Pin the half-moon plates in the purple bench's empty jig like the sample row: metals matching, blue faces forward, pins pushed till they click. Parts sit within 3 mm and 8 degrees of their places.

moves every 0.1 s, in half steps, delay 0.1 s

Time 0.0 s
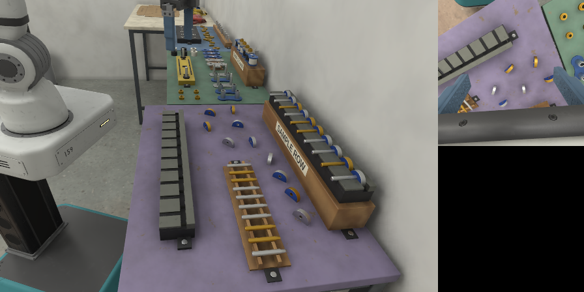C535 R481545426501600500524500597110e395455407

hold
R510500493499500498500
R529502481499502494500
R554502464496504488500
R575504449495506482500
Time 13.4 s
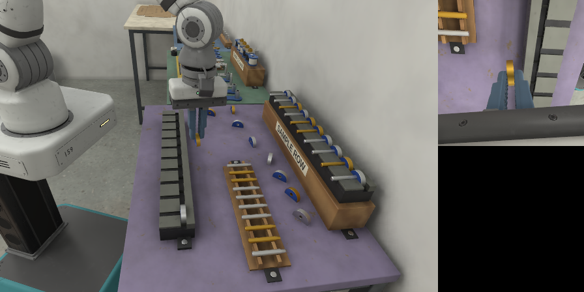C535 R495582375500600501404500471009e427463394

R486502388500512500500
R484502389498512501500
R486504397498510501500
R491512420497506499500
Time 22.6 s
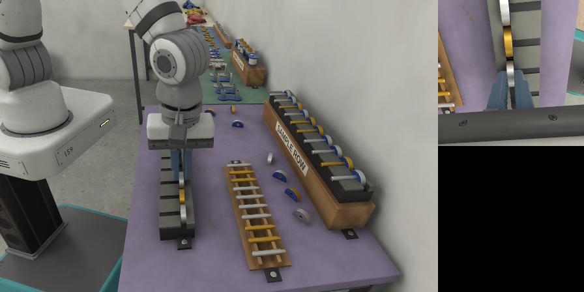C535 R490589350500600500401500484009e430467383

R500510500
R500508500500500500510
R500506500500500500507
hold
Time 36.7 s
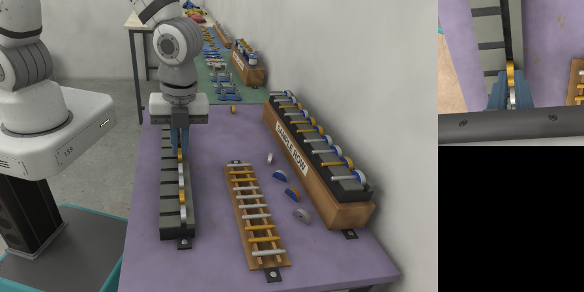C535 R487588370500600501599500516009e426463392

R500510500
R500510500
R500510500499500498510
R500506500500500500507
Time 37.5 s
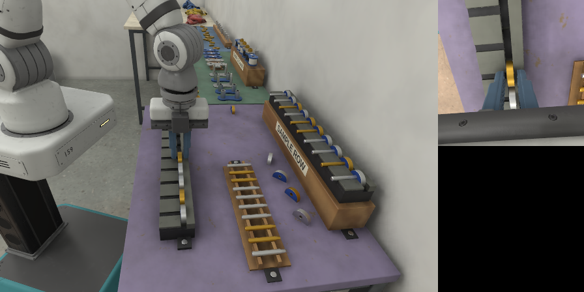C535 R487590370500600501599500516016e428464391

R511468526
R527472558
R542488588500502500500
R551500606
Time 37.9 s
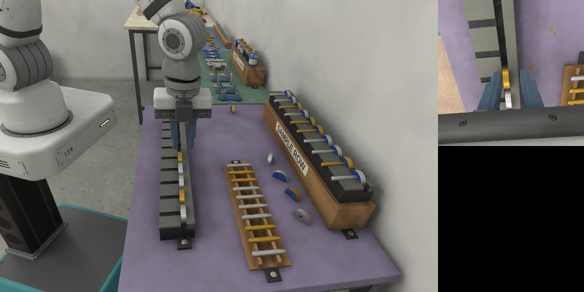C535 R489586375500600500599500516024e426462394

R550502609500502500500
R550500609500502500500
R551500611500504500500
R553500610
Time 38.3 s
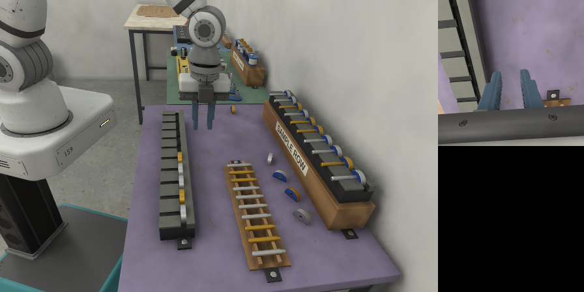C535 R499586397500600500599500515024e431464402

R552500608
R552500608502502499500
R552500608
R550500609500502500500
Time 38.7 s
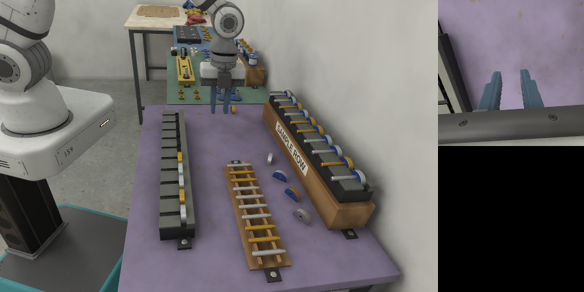C535 R510586419500600500599500513024e438468411

R550502603500502500500
R540506583502502499500
R527510558
R513508529
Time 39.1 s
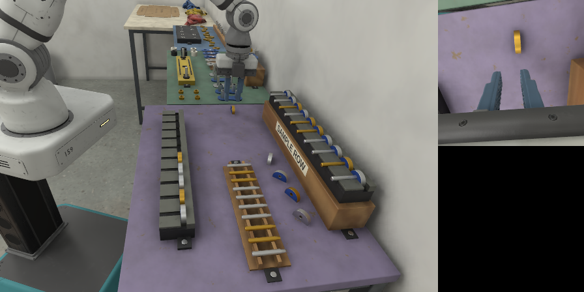C535 R519586440499600500599501512024e446474421

R505504511
hold
hold
hold
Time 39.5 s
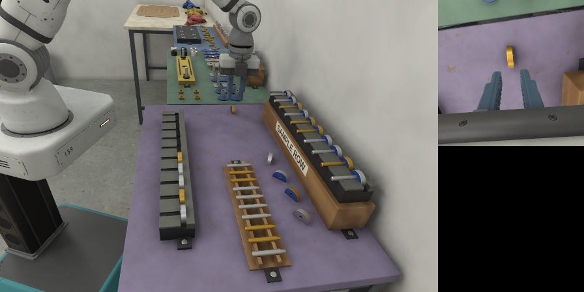C535 R520587444500600500599500512024e448475422

R498518510
R497538517500498500500
R497550517
R499542507
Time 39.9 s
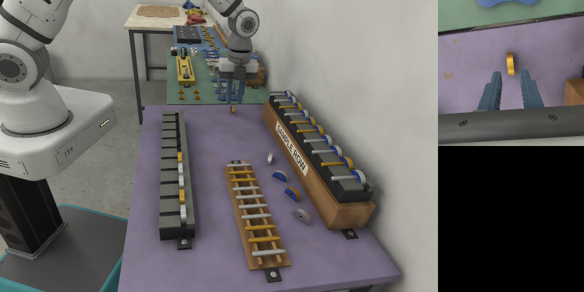C535 R520592446500600500599500512024e449477424

R500524500
R500510500
hold
R500498500500500500476
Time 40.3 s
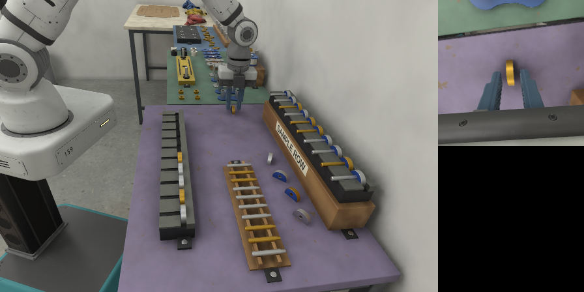C535 R520597446500600500599500512024e452479425

R500498500
hold
hold
hold
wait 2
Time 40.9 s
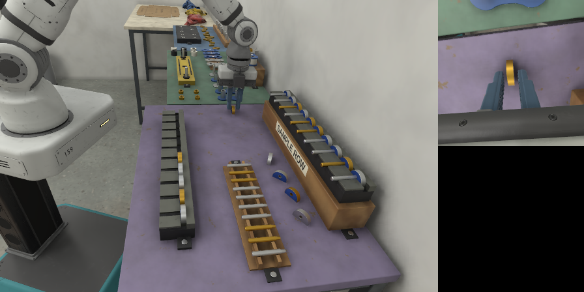C535 R520597446500600500599500512014e452479425

hold
hold
hold
R499478498
R497456495
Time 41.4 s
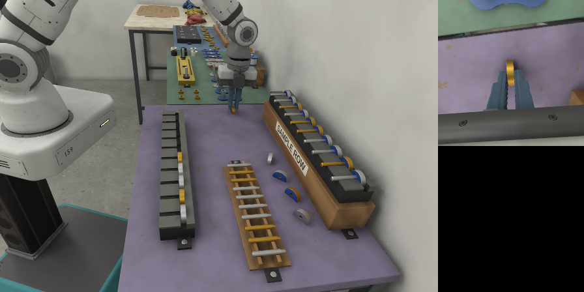C535 R520597446500600500599500512009e452479425

R488436477
R475434454500498500500
R460450430
R450476415
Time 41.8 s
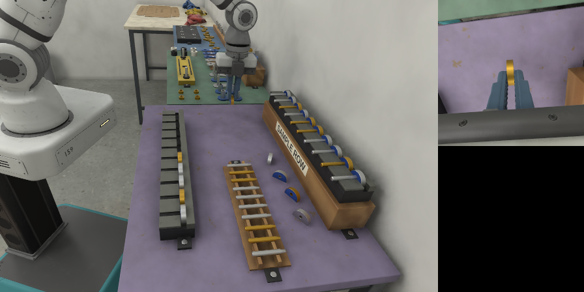C535 R517585440500600501599500513009e445474421

R449494407498498501500
R450498404
R448498405
R446500406500498500500
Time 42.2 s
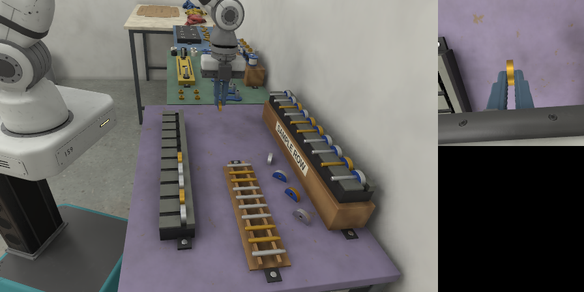C535 R507583421500600500599500514009e436467413

R448500405
R448500405
R448498405
R448500405498498501500
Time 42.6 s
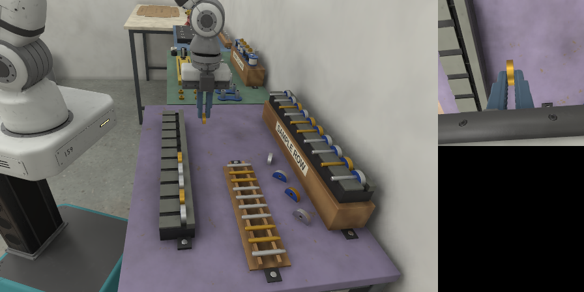C535 R497583402500600501599500515009e428463405

R449502407
R451504413
R462512434
R477518458500500500500
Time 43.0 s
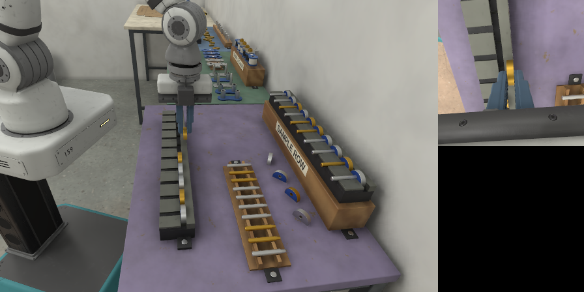C535 R487584384500600500599500516009e422461399

R490514480
hold
hold
hold
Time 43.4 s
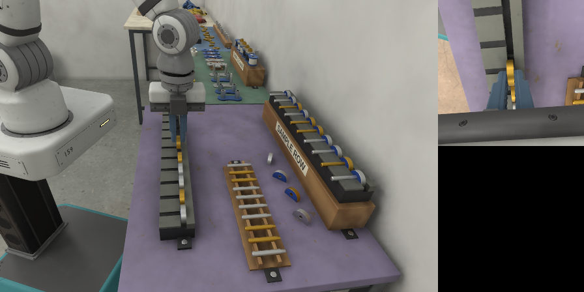C535 R485586380500600500599500516009e422461397

hold
R499504503
R499508507
R498512505
R499512503
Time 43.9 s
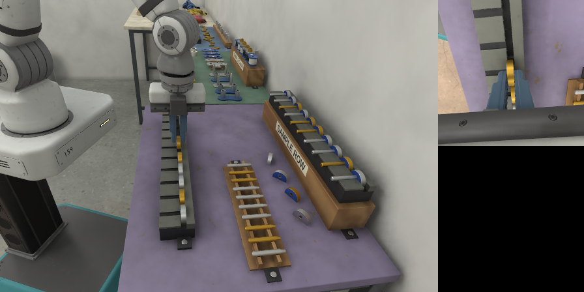C535 R485587380500600500599500516009e423461397

R501508502
R505504502
R505506502
R503508501
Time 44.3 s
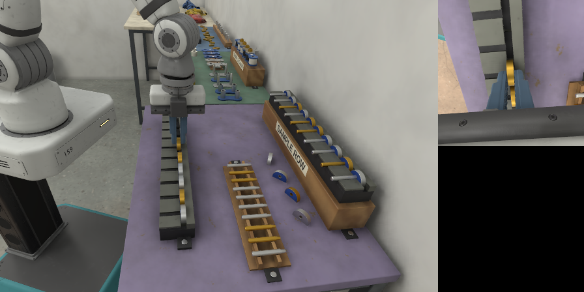C535 R485588381500600500599500516009e424461397

R502506499
R502506499
hold
hold
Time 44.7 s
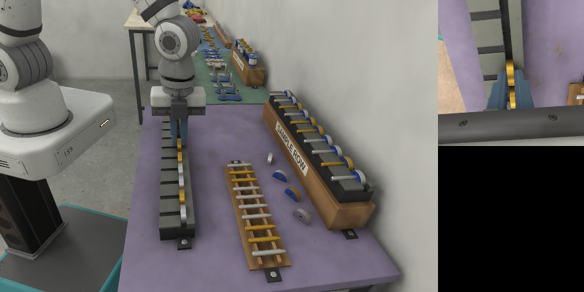C535 R485589381500600501599500516009e425462396

R503504501
R504502500
R503502501
R500504500
R498504501
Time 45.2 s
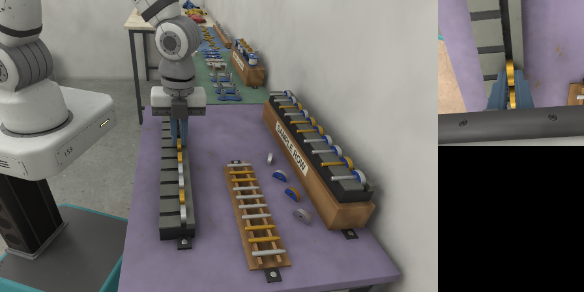C535 R485589381500600500599500516009e425462396

R496504500
R498504501
R500506500
hold
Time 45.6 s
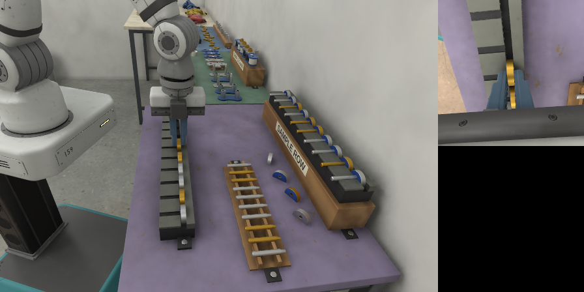C535 R485589381500600500599499516009e424462396

hold
R500494500
R500484500
R500484500
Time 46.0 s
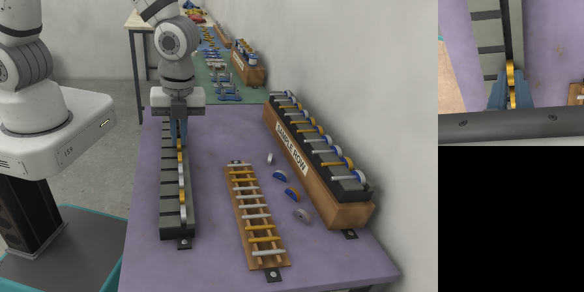C535 R485589381500600500599500516009e424462396

hold
hold
hold
hold
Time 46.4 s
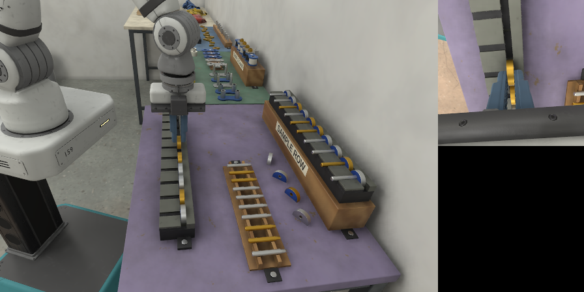C535 R485587381500600500599500516009e423461397

R500502496
R500504491
R503504492
R505504497
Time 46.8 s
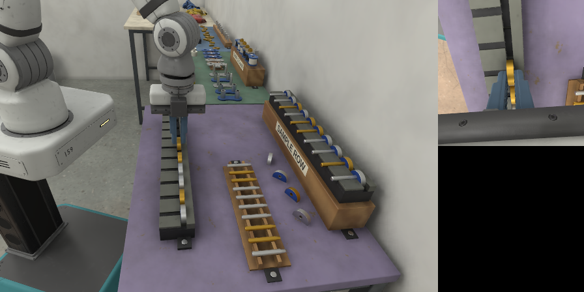C535 R485588380500600500599500516009e423461396

R504504500
R503504501
R503506501
R503510501
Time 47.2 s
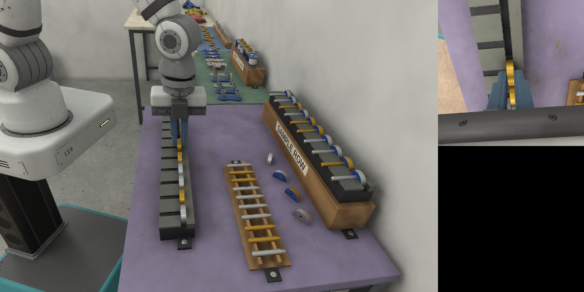C535 R485588379500600500599500516009e424462396

R502512499
R502510499500500500510
R500506500500500500507
hold
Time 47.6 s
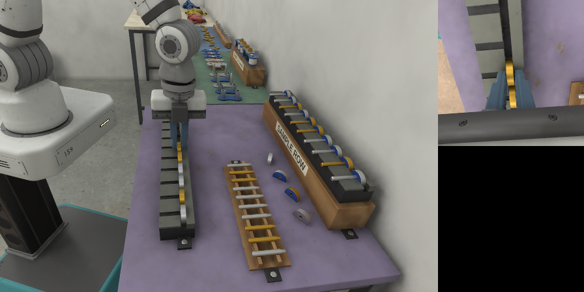C535 R485590379499600500599500516015e426462396

hold
R500496500500500500509
R509480500
R522464500501502497500
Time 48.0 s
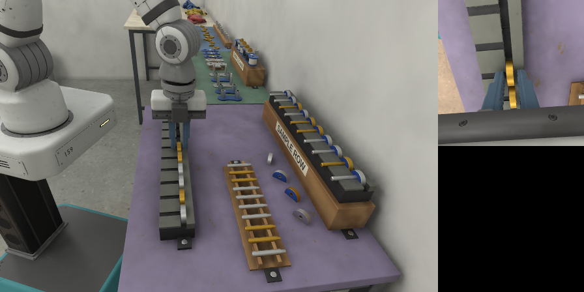C535 R485590379499600500599501516021e426462396

R558468500504512496500
R594486500506522495500
R619500500508528494500
R623502500507530492500
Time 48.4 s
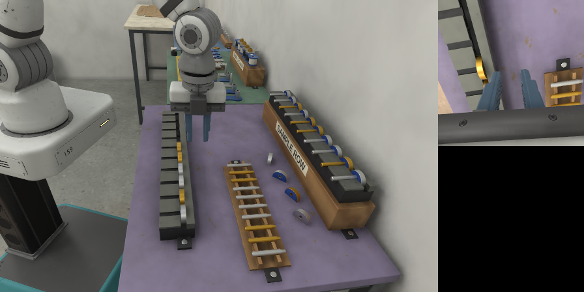C535 R499585380502600503600497506025e429464395

R621498500508532489500
R623500499507532487500
R623502499505532488500
R616504500505530488500
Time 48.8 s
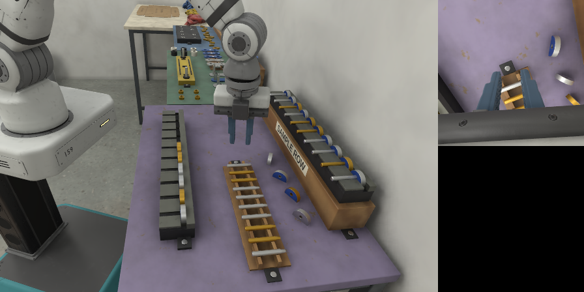C535 R524585380510599507598491484025e443471393

R591510499504522491500
R560516499501512493500
R530512501500506496500
hold
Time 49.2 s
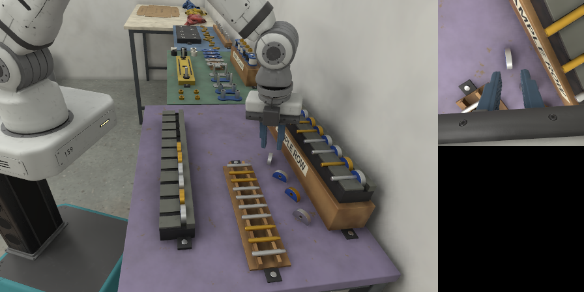C535 R540588380516598507595487471025e453480392

hold
R499500498
hold
R500510504495500503500
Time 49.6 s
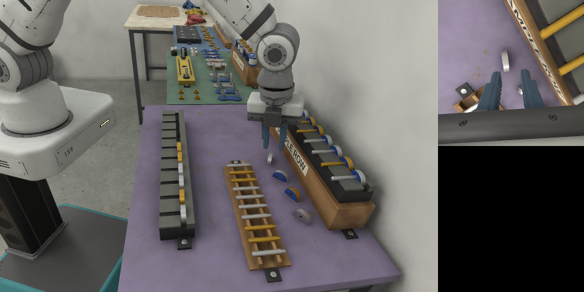C535 R541588380517598507594486470025e454480392

R498528514483500506500
R500544518479498506500
R500548513
R500534504494500501500
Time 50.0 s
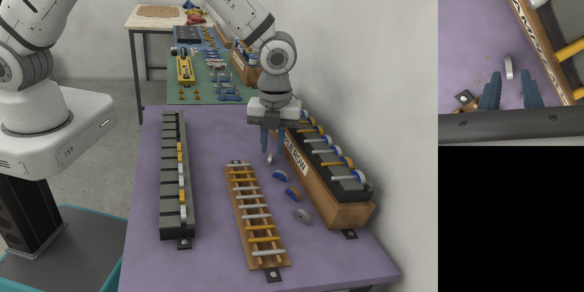C535 R541594382513599497595486472025e457482395

hold
R501502502
hold
R499500498500500500475
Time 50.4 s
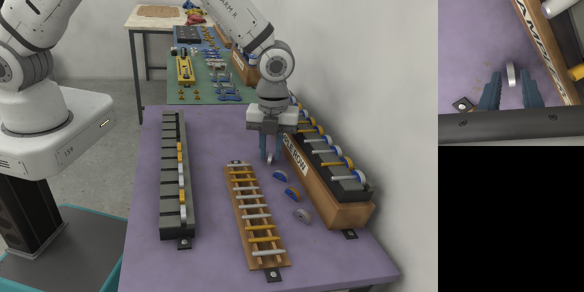C535 R541597383513599496595486472025e459484396

R500500500
hold
hold
hold
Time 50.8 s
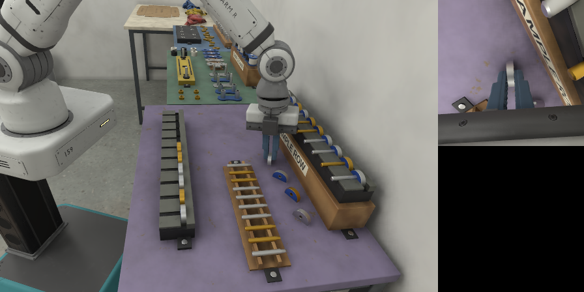C535 R541597383513599496595486472009e459484396

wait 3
R500478500
R498456501500498500500
R489426501501492502500
R472416503502486504500
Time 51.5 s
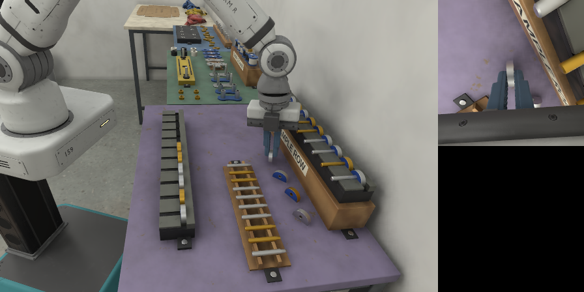C535 R541593383513599496595486473009e457482396

R443428506503482505500
R414456512502478508500
R396482516502478508500
R392492516502478508500
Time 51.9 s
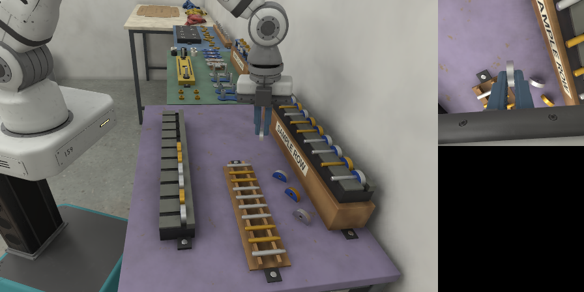C535 R530580384510599498598489484009e446473397

R391498515502478508500
R390500513500476509500
R390500513500476509500
R391500515499478507500
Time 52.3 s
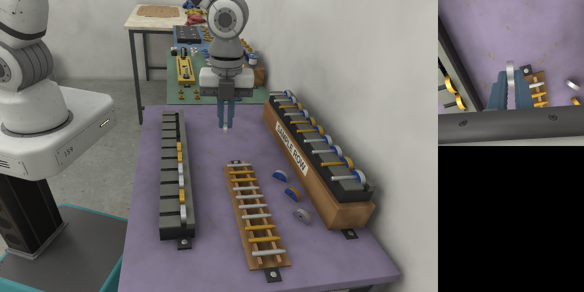C535 R509579387506600500600494500009e432465399

R395510515499480507500
R405522512499482507500
R437532507500488504500
R466536504
